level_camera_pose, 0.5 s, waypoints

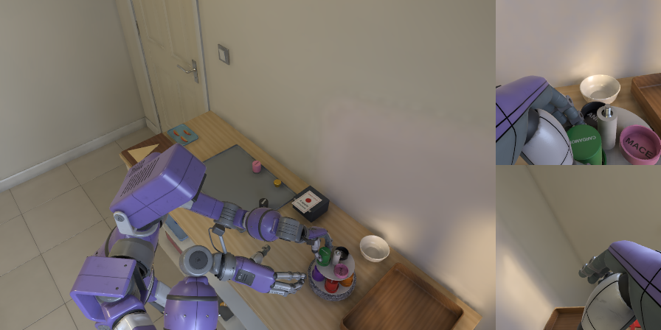R 71 808 487, 66 49 57, 67 -4 -74, 96, tips 15 -12 123, 21 106 124, 4 106 125, -13 107 122. L 255 1162 742, 35 89 -28, -64 1 -77, 36, tips 15 -16 124, 23 -67 125, 6 -67 125, -10 -42 57. Base. Camera 1324, -1 69 72, 100 2 0
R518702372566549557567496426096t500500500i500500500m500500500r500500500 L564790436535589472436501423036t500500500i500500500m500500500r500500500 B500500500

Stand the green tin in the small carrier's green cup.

R518702372566549557567497426096 L563791435534589472436500423039t500502500i500498500m500498500
